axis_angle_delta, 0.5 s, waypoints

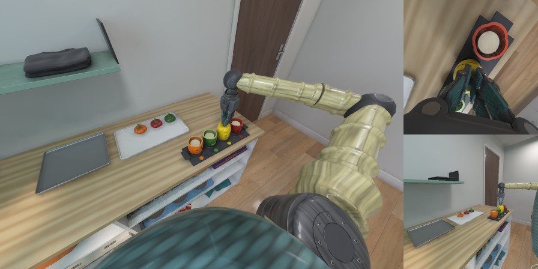R 567 -451 950, 0 -1 -100, -95 -30 1, 10. Base. Head -29 45. Camera 121 -41 1437, 61 -34 -71, -49 -87 0

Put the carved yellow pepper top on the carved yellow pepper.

position: 0.0 0.0 0.0; rotation: 0.64 -0.51 0.57 0.3; gripper: 3.8
base: 0.0 0.0 0.0
